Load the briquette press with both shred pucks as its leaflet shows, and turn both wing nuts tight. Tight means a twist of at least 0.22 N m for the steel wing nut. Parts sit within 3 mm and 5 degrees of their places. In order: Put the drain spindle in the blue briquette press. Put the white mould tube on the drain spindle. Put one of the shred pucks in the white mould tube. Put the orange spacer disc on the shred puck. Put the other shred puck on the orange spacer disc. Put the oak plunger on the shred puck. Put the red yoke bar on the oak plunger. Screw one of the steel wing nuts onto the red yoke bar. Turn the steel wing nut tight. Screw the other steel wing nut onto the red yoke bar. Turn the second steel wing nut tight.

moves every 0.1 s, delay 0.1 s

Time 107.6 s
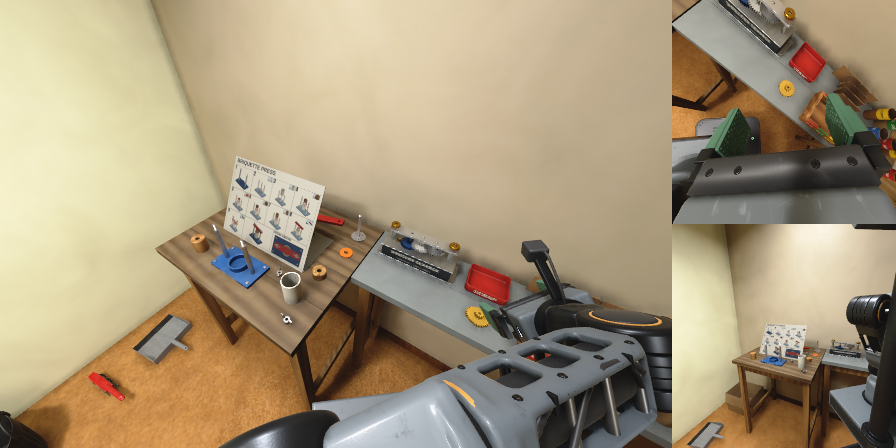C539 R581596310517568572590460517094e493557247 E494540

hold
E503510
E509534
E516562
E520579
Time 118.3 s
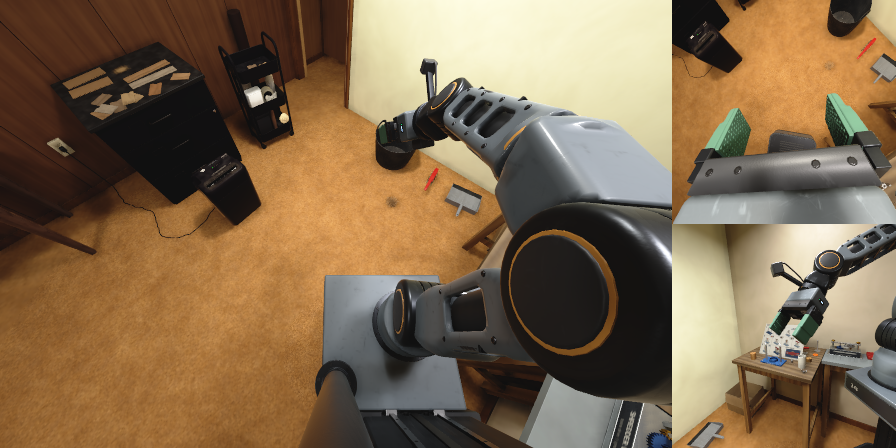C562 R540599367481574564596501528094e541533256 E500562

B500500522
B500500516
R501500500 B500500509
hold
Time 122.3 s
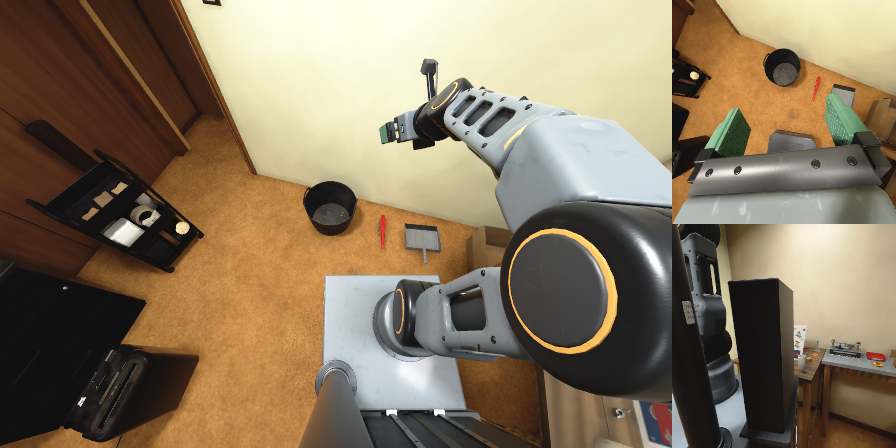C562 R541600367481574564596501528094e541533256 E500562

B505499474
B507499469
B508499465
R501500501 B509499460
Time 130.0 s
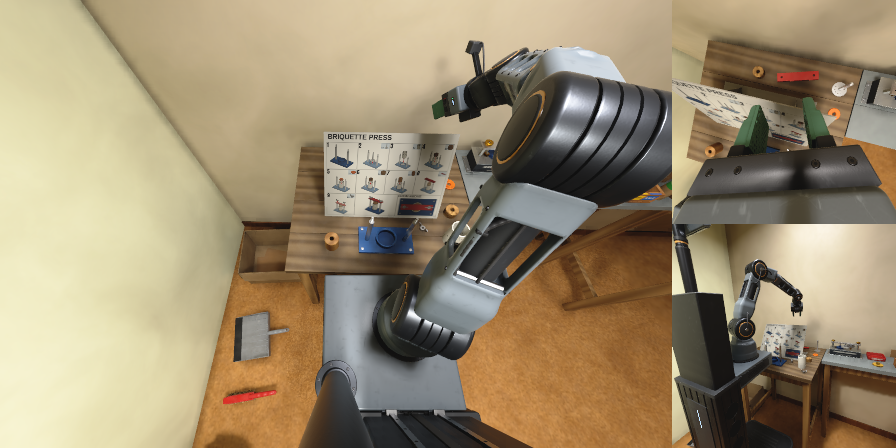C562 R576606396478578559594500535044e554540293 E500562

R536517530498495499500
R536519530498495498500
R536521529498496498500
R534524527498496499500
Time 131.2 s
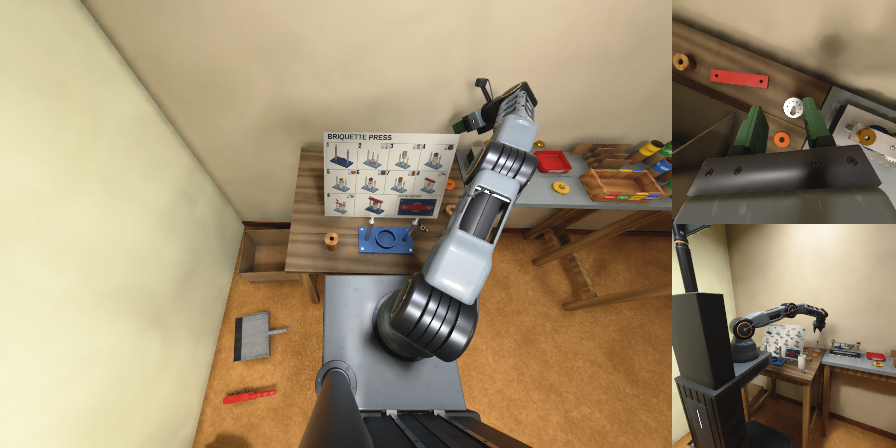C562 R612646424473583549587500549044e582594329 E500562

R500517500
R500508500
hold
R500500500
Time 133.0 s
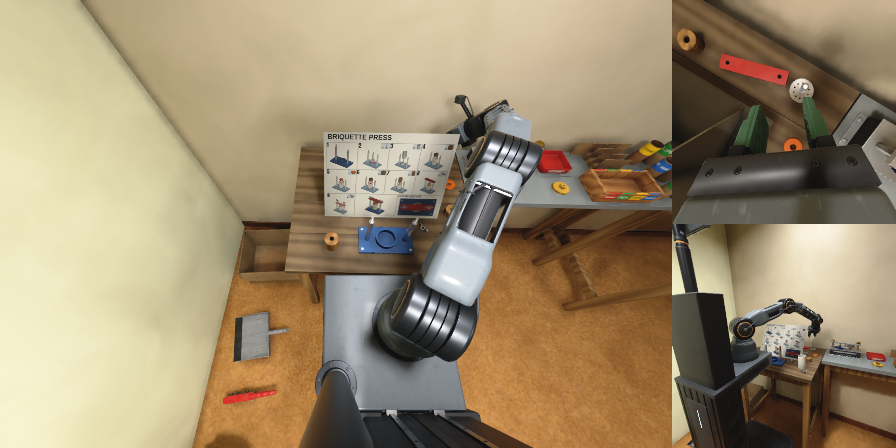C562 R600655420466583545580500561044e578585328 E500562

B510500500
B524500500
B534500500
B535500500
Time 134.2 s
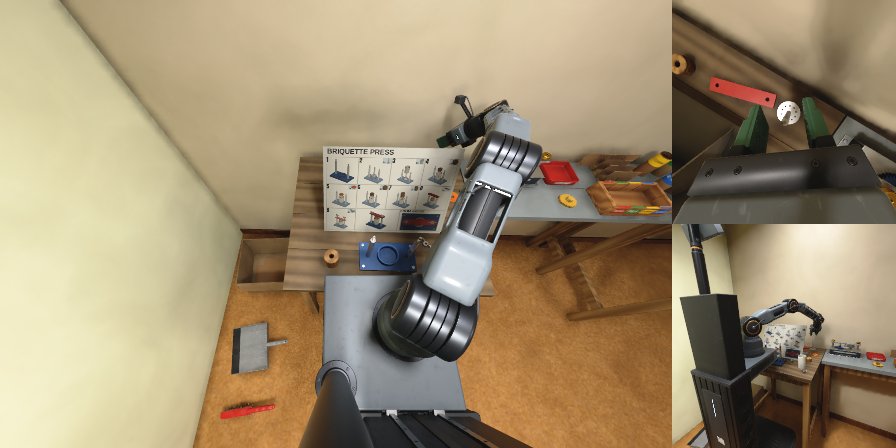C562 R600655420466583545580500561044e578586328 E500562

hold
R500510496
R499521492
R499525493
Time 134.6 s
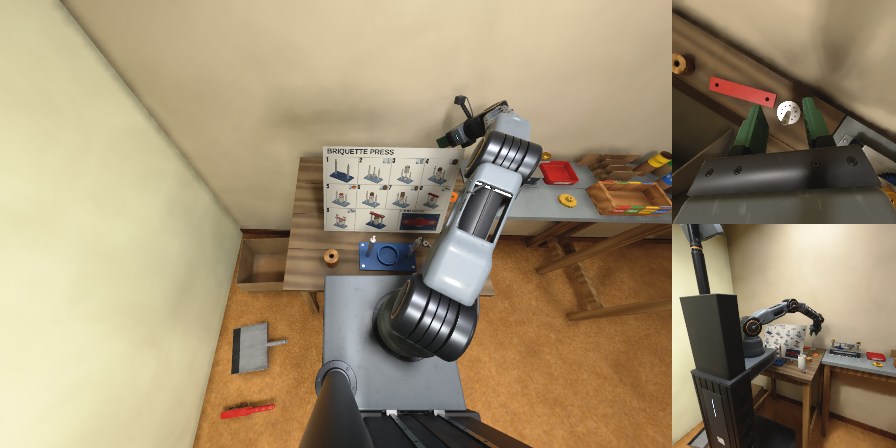C562 R600657419466583545580500561044e578586328 E500562

R500523497
R501519499
R500515500
R500508500
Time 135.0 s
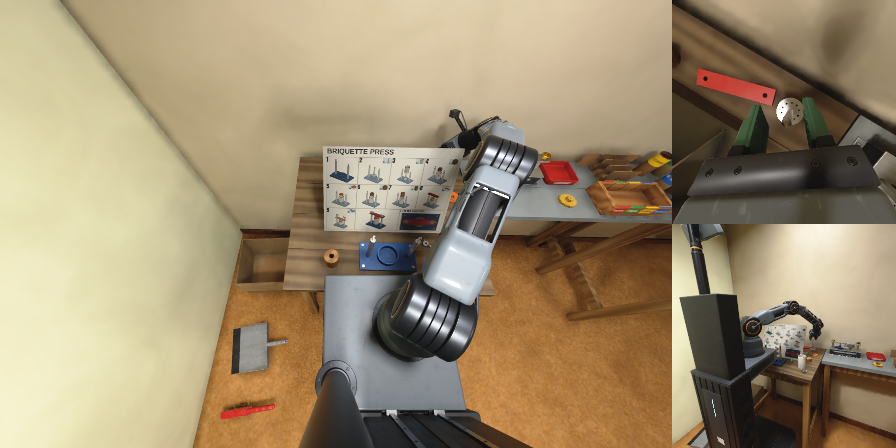C562 R600667417466583545580500561044e579589329 E500562

hold
hold
hold
R500500500500500500462
hold
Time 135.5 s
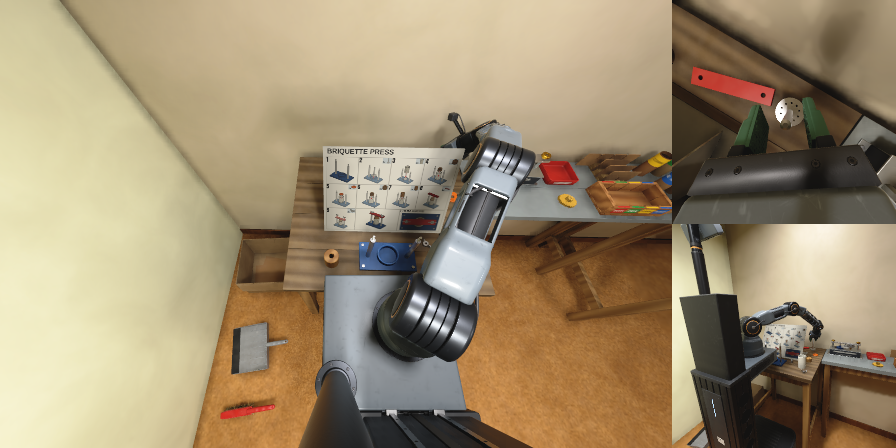C562 R600669417466583545580500561044e579590329 E500562

hold
hold
hold
hold
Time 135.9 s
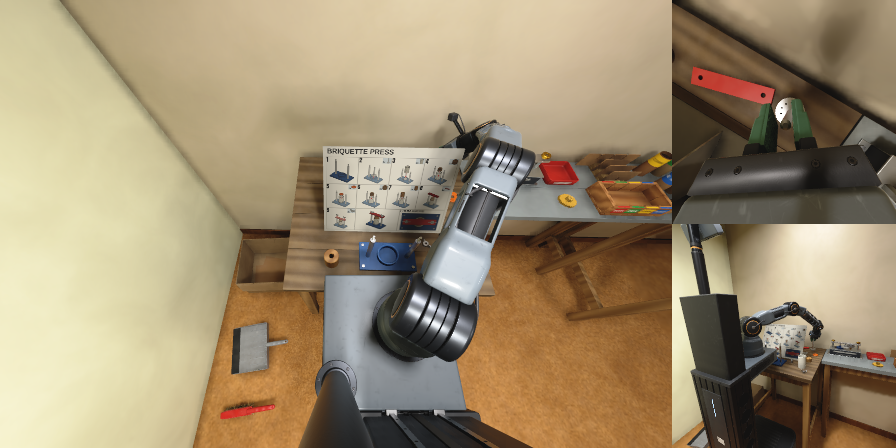C562 R600669417466583545580500561017e579590329 E500562

hold
R500499500
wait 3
R502483498
R505467495
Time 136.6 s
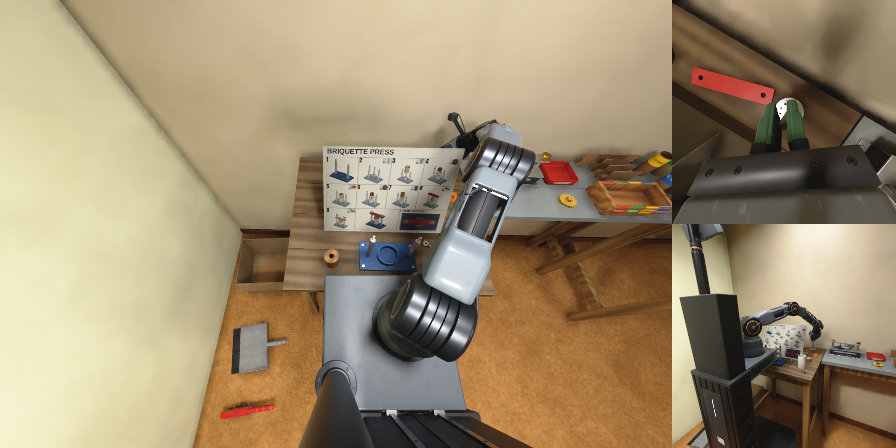C562 R600669417466583545580500561011e579590329 E500562

R510458487
R515457480
R518456477
R518457476
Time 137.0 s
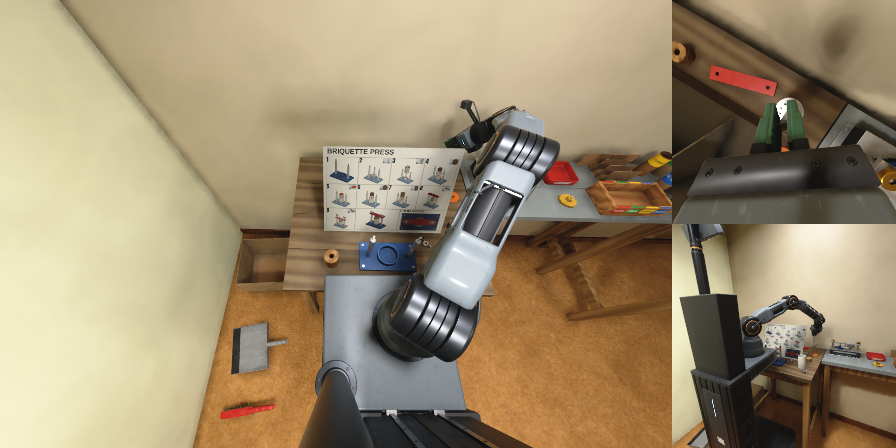C562 R604652412466583545580500560011e579578324 E500562

R516457475
R514458473
R509460468
R504462464
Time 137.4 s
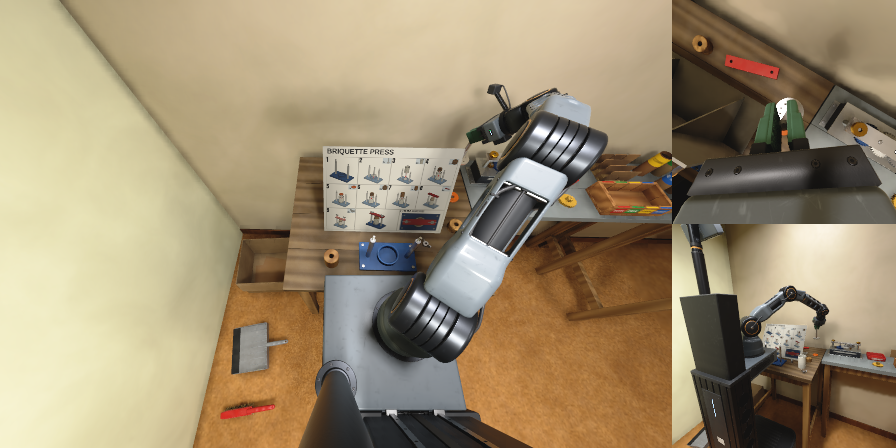C562 R611634401466583545580500560011e580565314 E500562

R498466460
R493471458499499500500
R486475457
R481478456
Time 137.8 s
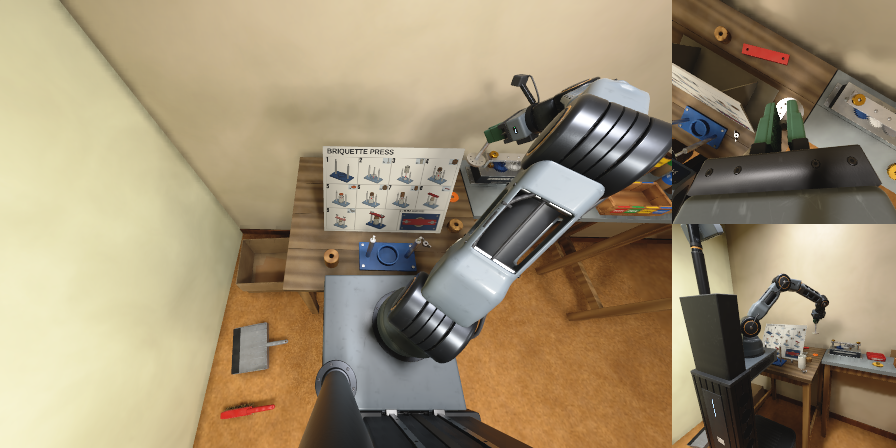C562 R611619384466583545580500561011e575551301 E500562

R474482458
R467487462
R461492467
R456495472
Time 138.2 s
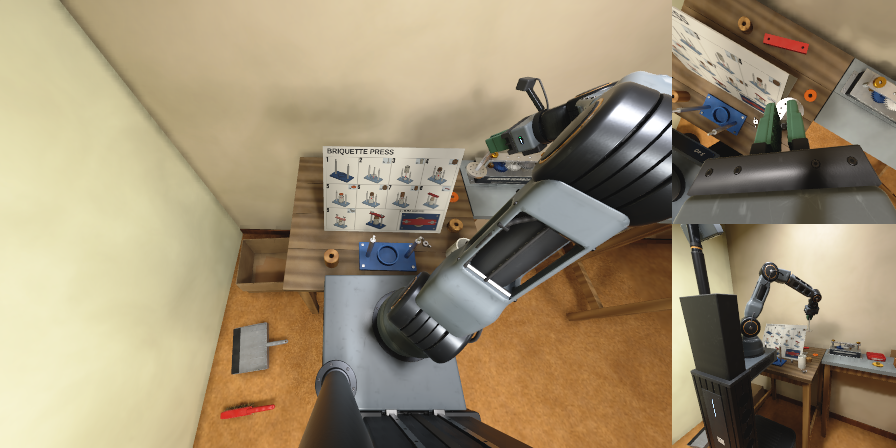C562 R600611366466583545580500561011e562539286 E500562

R453499476
R451501479
R451502481
R453504483
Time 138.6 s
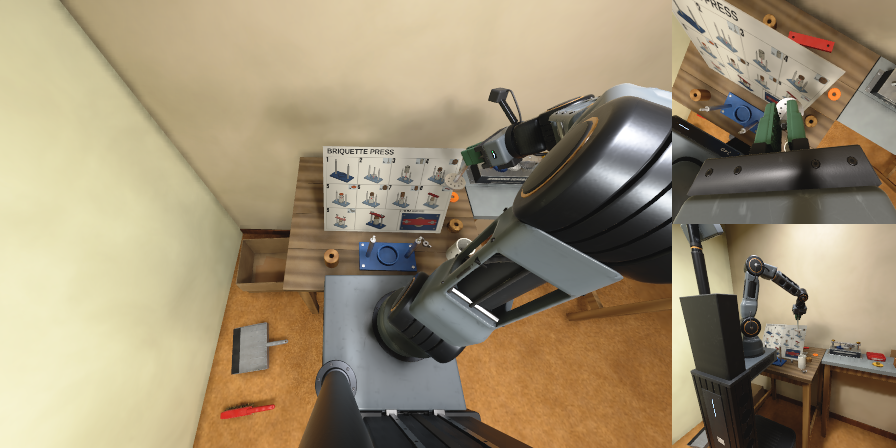C562 R580610355466583544579500561011e549534272 E500562

R462510491
R473515500
R486512503
hold
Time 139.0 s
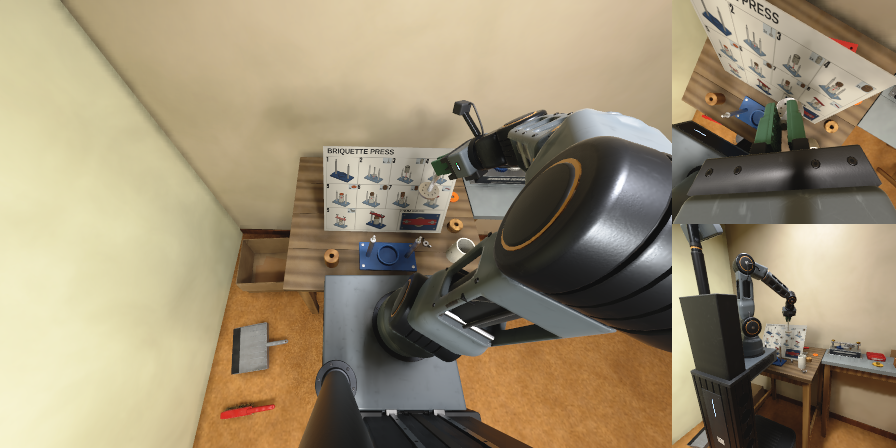C562 R563614351466583544579500561011e542533264 E500562

hold
hold
hold
hold
B496500500
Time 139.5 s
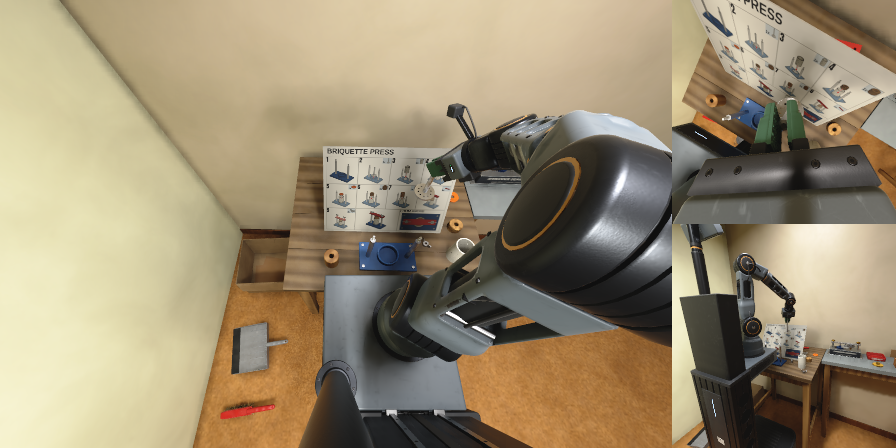C562 R562615351466583544579500561011e542533264 E500562

B484500500
B469500500
B456500500
B450500500
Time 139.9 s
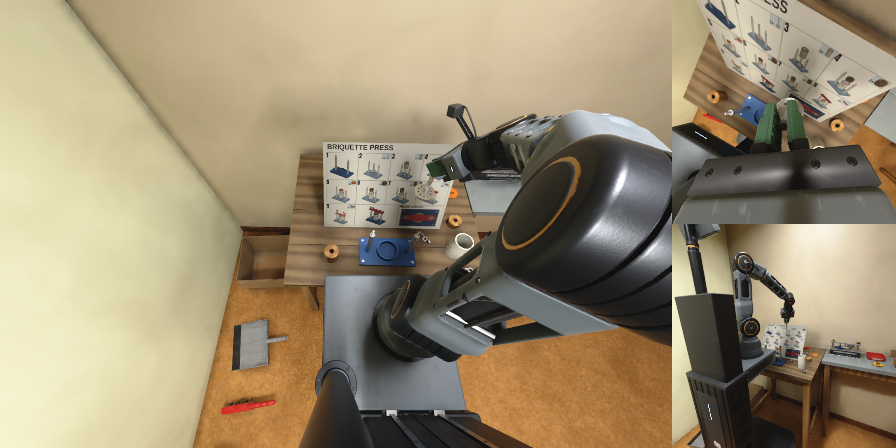C562 R562615351466583544579500561011e542533264 E500562

B452500499
B461500499
B474500500
B489500500
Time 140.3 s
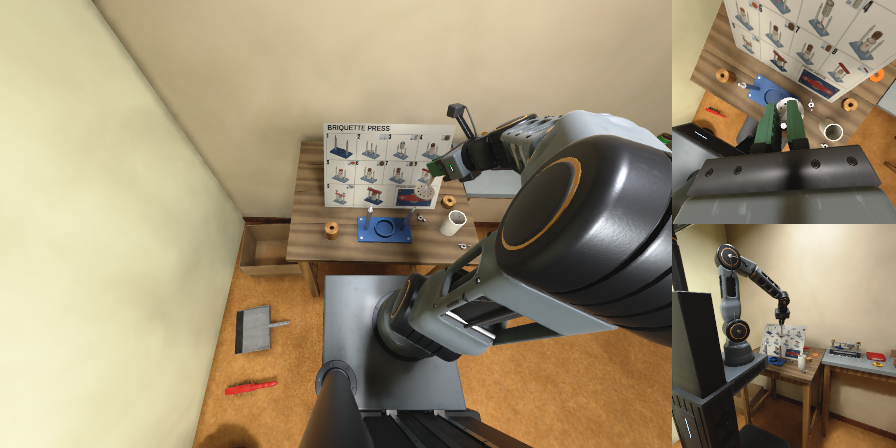C562 R562615351466583544579500561011e542533265 E500562

hold
hold
hold
R498500499
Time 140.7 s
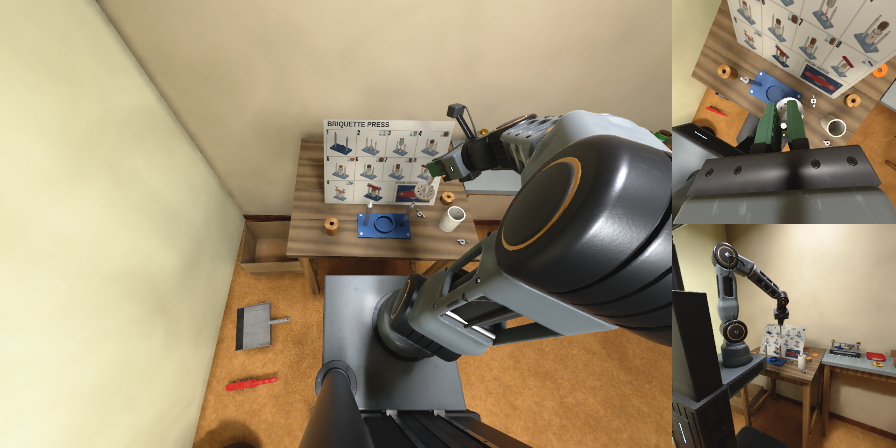C562 R562615351466583544579500561011e542533264 E500562

R485501501500503500500
R471504501500507500500
R463512500500509500500
R462522501500509500500
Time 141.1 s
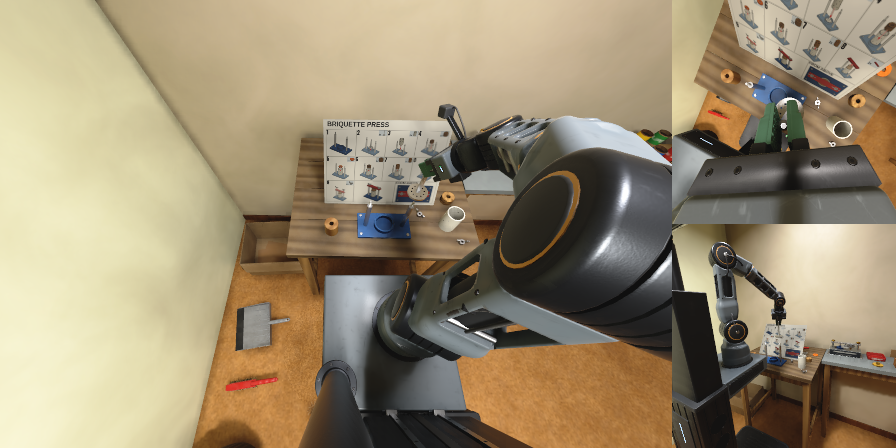C562 R555616352468583546582500557011e541533261 E500562

R471533501500507500500
R481541500500504500500
R490543499500502500500
R497542498
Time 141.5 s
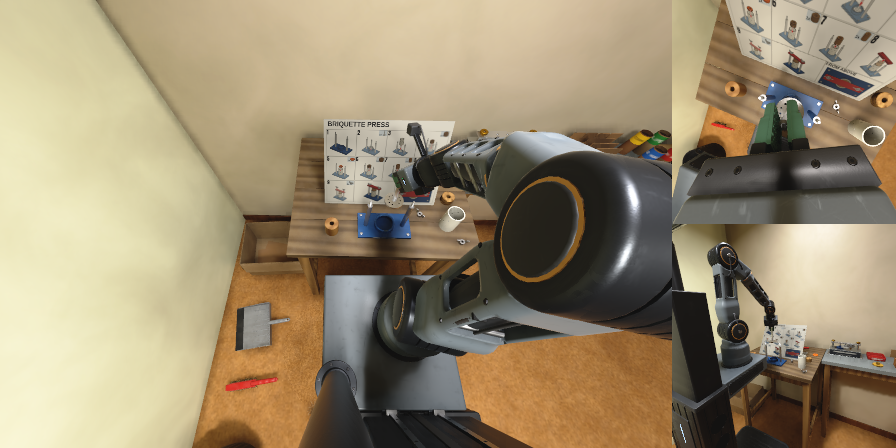C562 R542630352473583549588500548011e542533265 E500562

R501539498
R502536498
R501531499499500500500
R500525499
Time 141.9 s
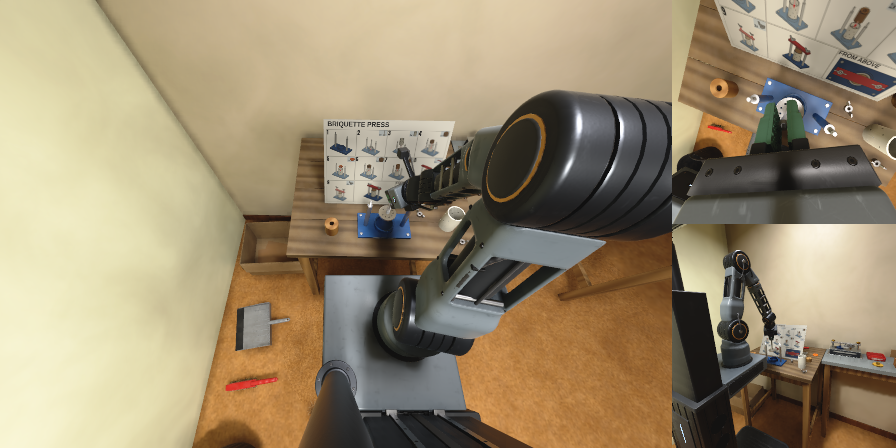C562 R541647352473583550588500547011e545535281 E500562

R500518499
R500513499
hold
R500501500
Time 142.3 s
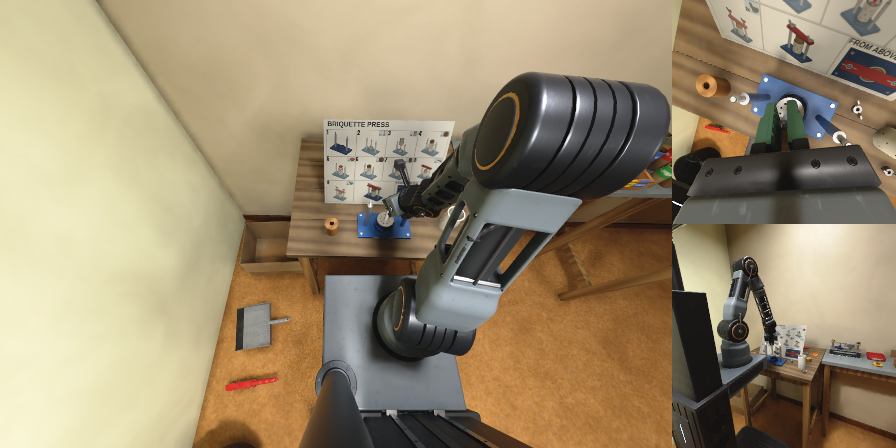C562 R542656352473583549588500547011e547538291 E500562

hold
hold
R500500500
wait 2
R501503500501500500500
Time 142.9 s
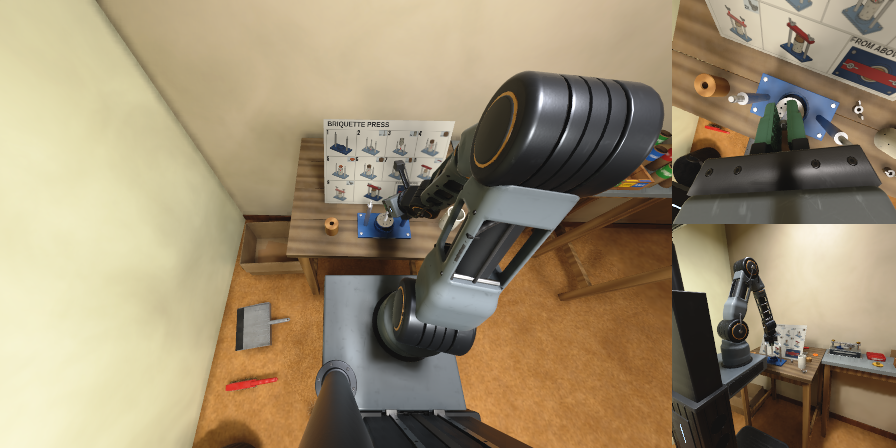C562 R542656352473583549588500547011e547538292 E500562

R501506501
R501507501501500500500
R501507501502500500500
R502508500502500500500
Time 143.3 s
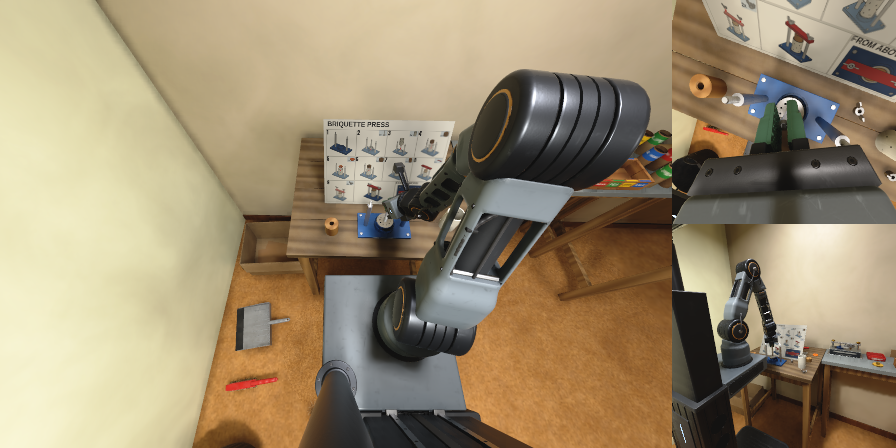C562 R542659353473582551588499547011e548540294 E500562

R502508500
R501509500501500500500
R500510500
R500511500
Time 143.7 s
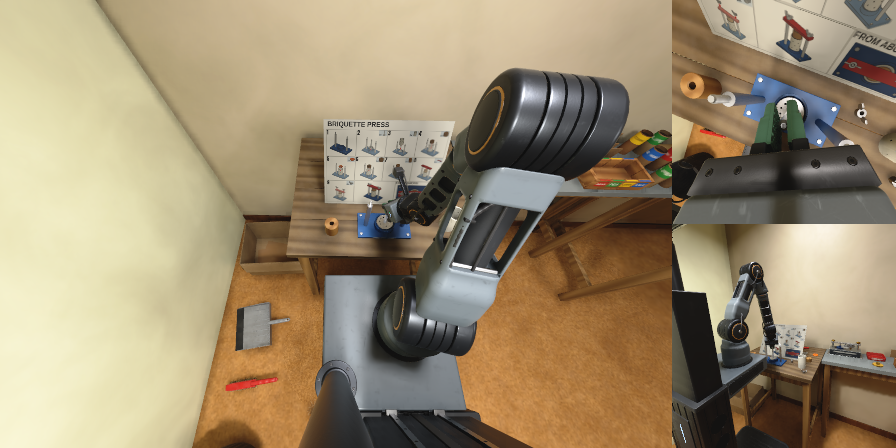C562 R543663353474581552588498547011e550542299 E500562

R500510500
R500506500
hold
hold
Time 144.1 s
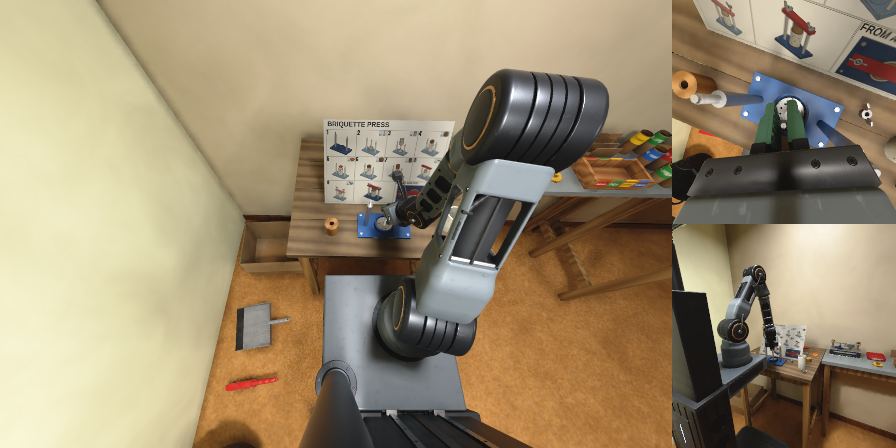C562 R543666353474581552588498547011e550544303 E500562

R500500500500500500511
hold
hold
hold
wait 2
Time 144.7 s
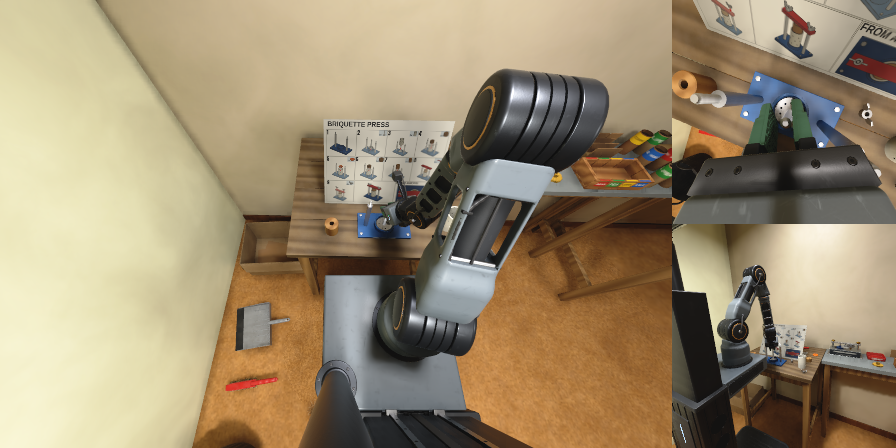C562 R543666353474581552588498547022e550544303 E500562

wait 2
R500485501500500500540
R502470502500501500540
R509466505499502500540
R518470512499503500540
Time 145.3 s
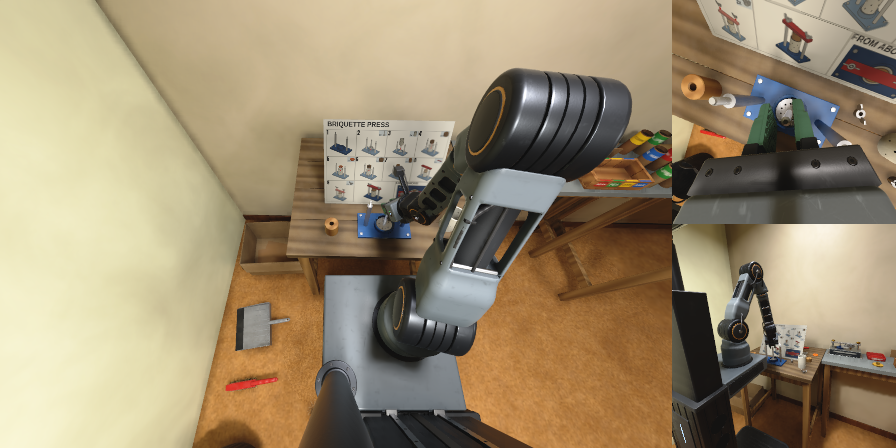C562 R543660353474581553588498547027e549540296 E500562

R530481520498506499540
R538492525497508499535
R542499525497508499500
R544502522497509499500
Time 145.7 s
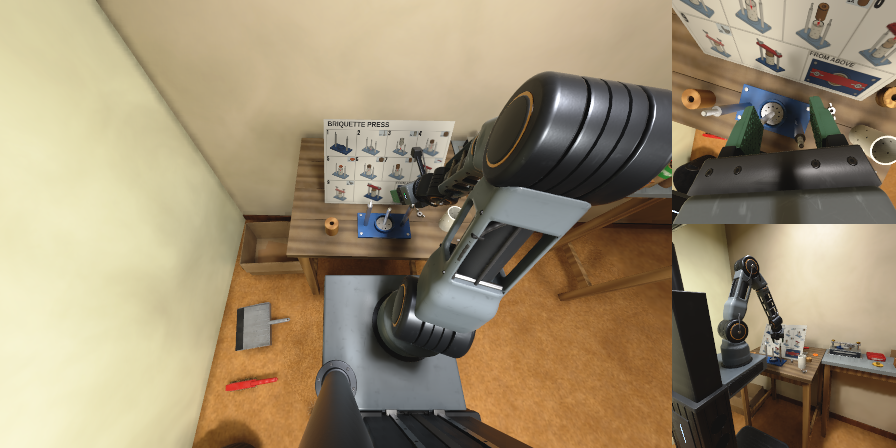C562 R555651361479583552592499540063e551538291 E500562

R546504513497509499500
R547505504497509499500
R547507494496509500500
R546509486496509500500
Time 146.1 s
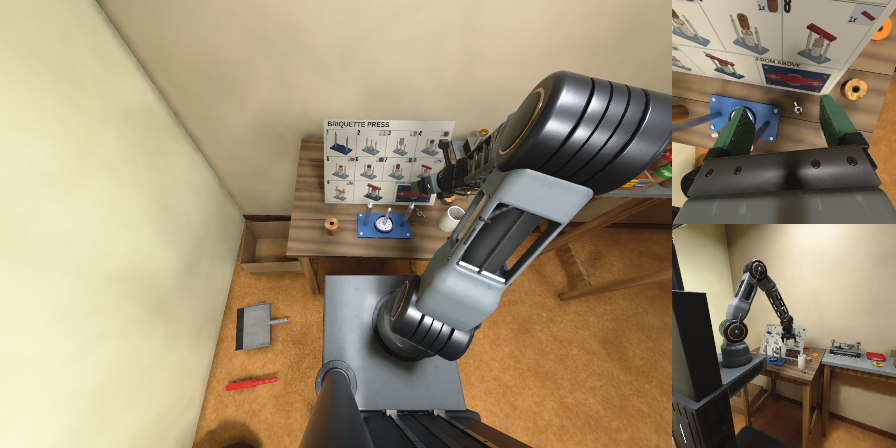C562 R575652366486586550596500527080e559542296 E500562

R544509482497509499500
R541510480497508499500
R534512482498507499500
R525513486498505499500
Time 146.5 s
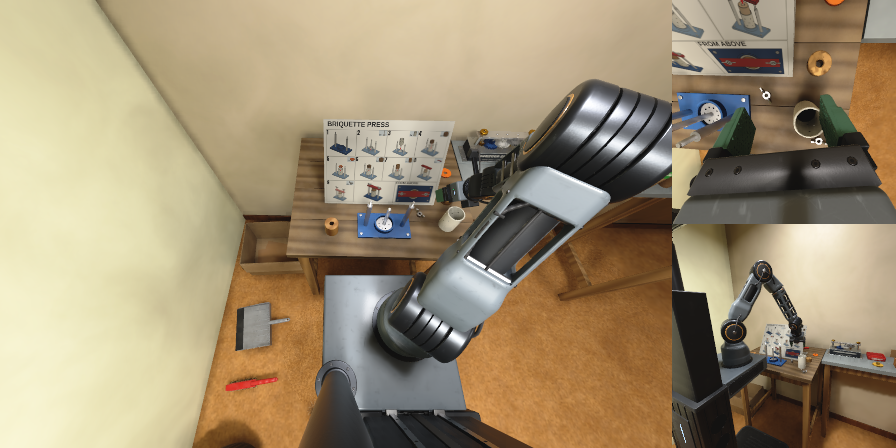C562 R595656359493588547599501515080e567545296 E500562

R513514492
R504513497
R500508500
hold
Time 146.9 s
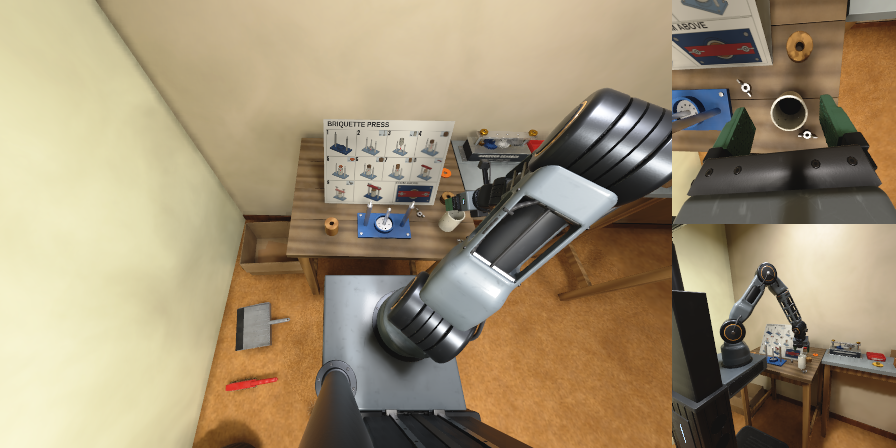C562 R602662355495589545599500510080e572548297 E500562

hold
hold
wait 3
R501510499500501500500
R501520499
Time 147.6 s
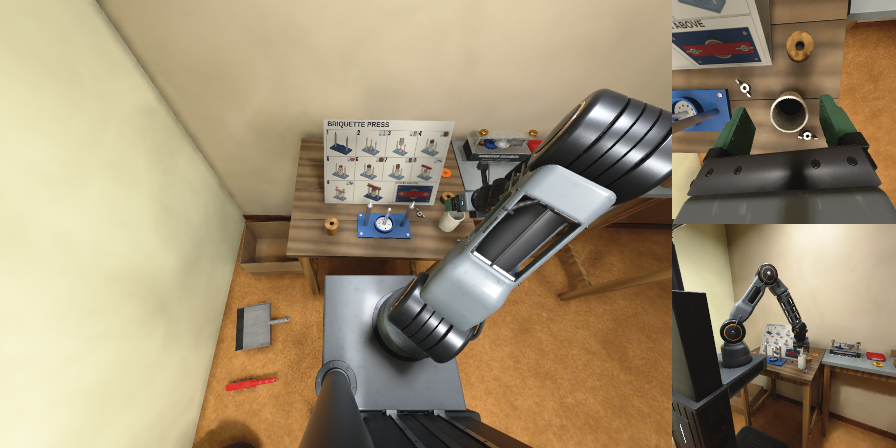C562 R602663355495589545599500510080e573548298 E500562

R501522499
R501520499
R500516499
R500512500
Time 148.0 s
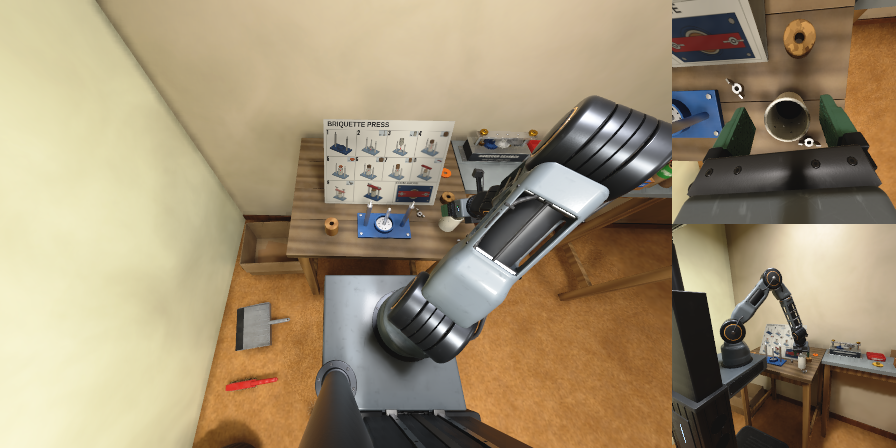C562 R602672355496589546600500509080e577553302 E500562

R500506500
hold
hold
R500500500500500500469
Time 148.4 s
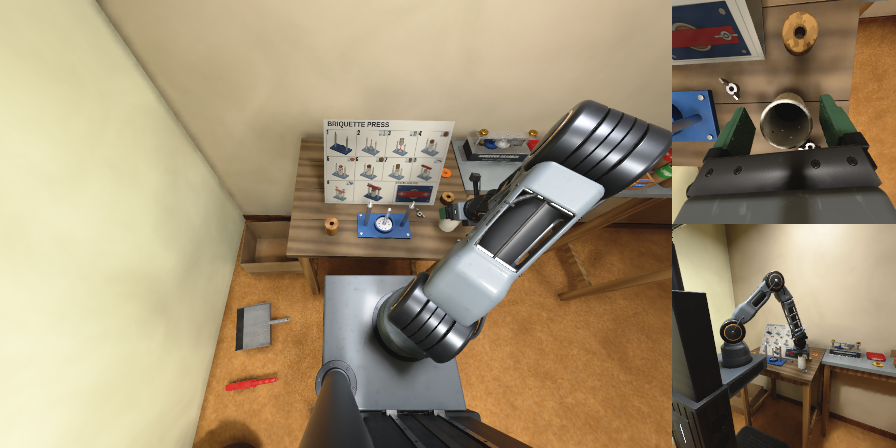C562 R602675355496589546600500509080e579555304 E500562

hold
hold
hold
hold
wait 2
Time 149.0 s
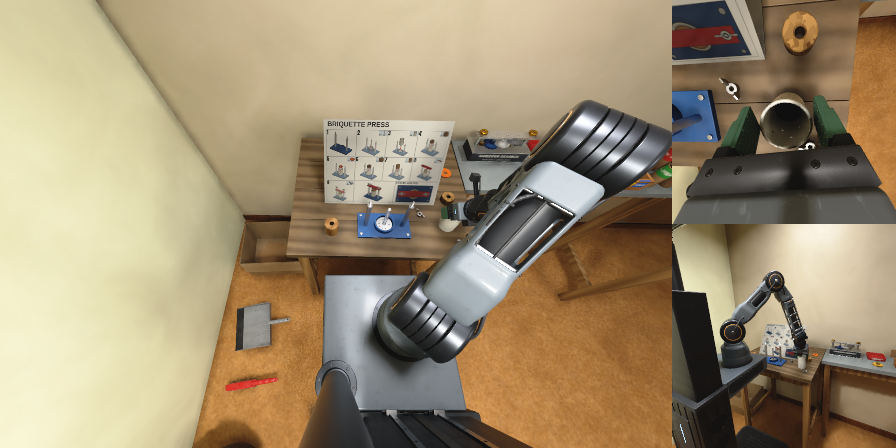C562 R602675355496589546600500509063e579555304 E500562

hold
hold
hold
R497483500500500500490
R492466500
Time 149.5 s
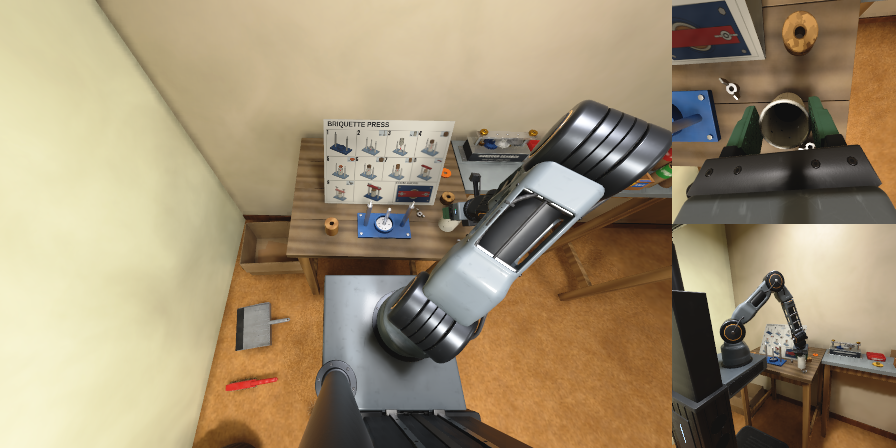C562 R602674355496589545600500509057e578555304 E500562

R482457498
R474456498500499500500
R471456498
R470456498500499501500
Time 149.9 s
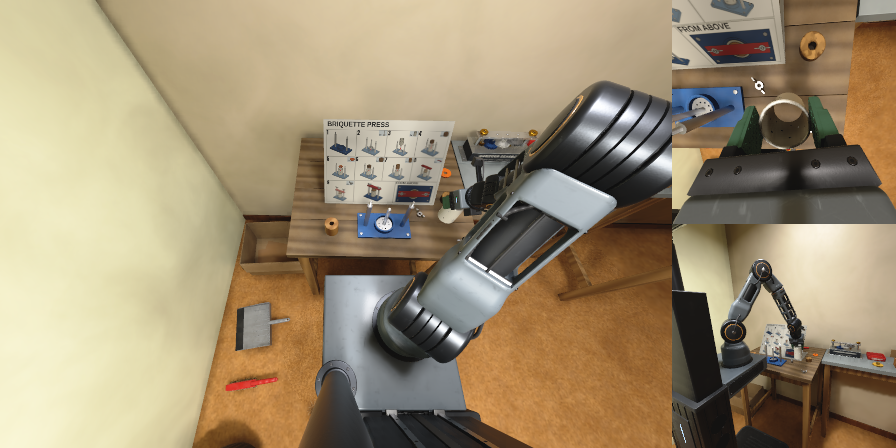C562 R594655354496589545600500510057e567544294 E500562

R470456498
R469457498
R465460497501499500500
R460466497
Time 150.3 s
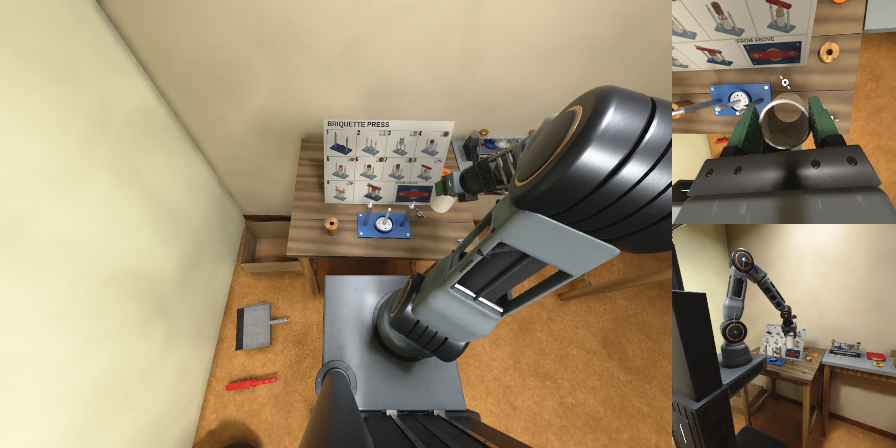C562 R580636353495589545599500510057e552535279 E500562

R455476497500498501500
R450487496
R447497495
R448506497500498500500
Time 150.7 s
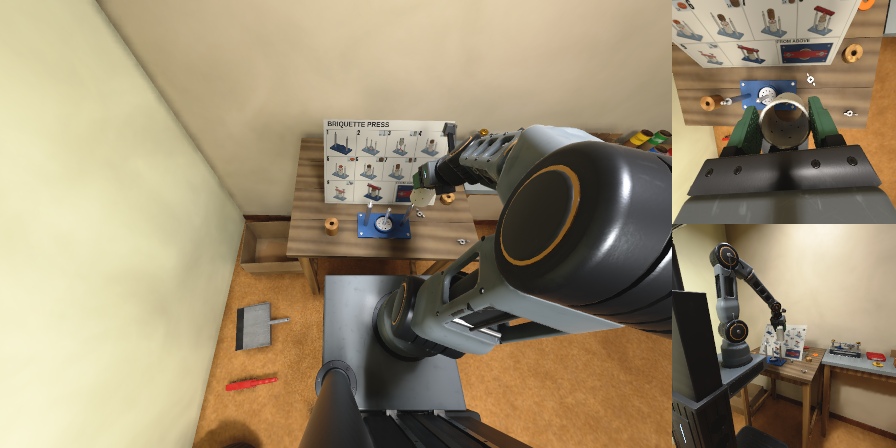C562 R559628351495589546599500512057e542533264 E500562

R459519504
R472530511
R486533510
R495530505
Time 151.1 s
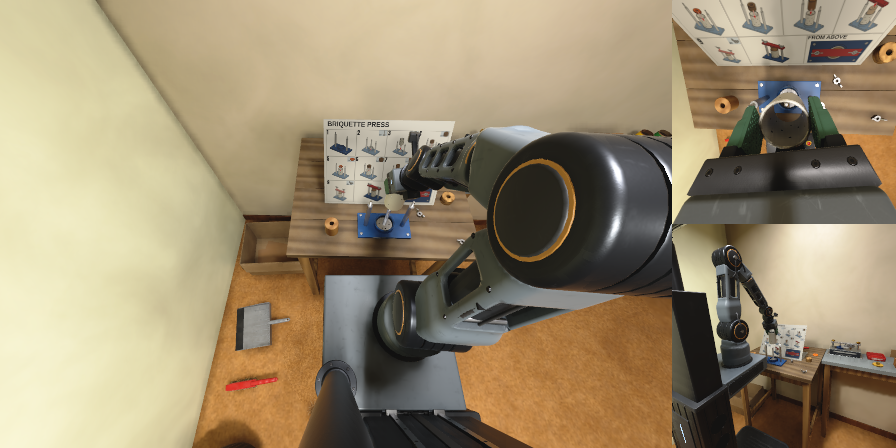C562 R544637353494589545599500514057e542533268 E500562

R499523501
R500517500
R500514499
R500513499
